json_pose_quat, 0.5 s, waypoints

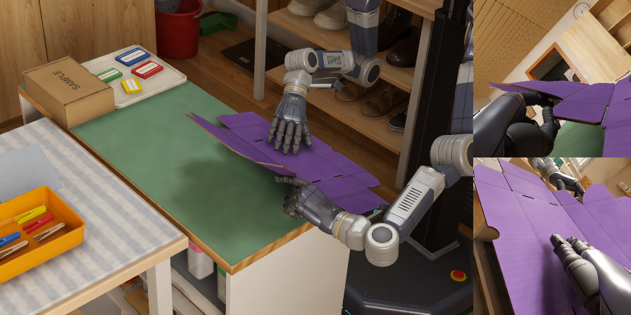R 442 -43 800, 32 17 -93, 63 70 34, 34, tips 57 103 75, 27 146 94, 4 159 95, -18 149 93, -40 123 85. L 634 190 868, 25 -77 -60, -18 57 -80, 0, tips 33 -78 94, 29 -108 122, 6 -40 64, -10 -37 59, -22 -37 54. Base. Camera 1479 1178 1954, -47 -65 -59, -82 57 1
{"right": {"position": [0.442, -0.043, 0.800], "rotation": [0.118, 0.360, 0.915, 0.138], "gripper": 0.034, "thumb": [0.057, 0.103, 0.075], "index": [0.027, 0.146, 0.094], "middle": [0.004, 0.159, 0.095], "ring": [-0.018, 0.149, 0.093], "little": [-0.040, 0.123, 0.085]}, "left": {"position": [0.634, 0.190, 0.868], "rotation": [0.069, -0.139, 0.882, -0.445], "gripper": 0.000, "thumb": [0.033, -0.078, 0.094], "index": [0.029, -0.108, 0.122], "middle": [0.006, -0.040, 0.064], "ring": [-0.010, -0.037, 0.059], "little": [-0.022, -0.037, 0.054]}, "base": [0.000, 0.000, 0.000]}

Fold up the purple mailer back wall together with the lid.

{"right": {"position": [0.432, -0.044, 0.789], "rotation": [0.031, 0.371, 0.925, 0.083], "gripper": 0.017, "thumb": [0.056, 0.104, 0.075], "index": [0.027, 0.138, 0.103], "middle": [0.005, 0.149, 0.107], "ring": [-0.018, 0.144, 0.099]}, "left": {"position": [0.568, 0.192, 0.912], "rotation": [0.036, -0.055, 0.937, -0.343], "index": [0.029, -0.112, 0.121], "little": [-0.022, -0.036, 0.055]}}
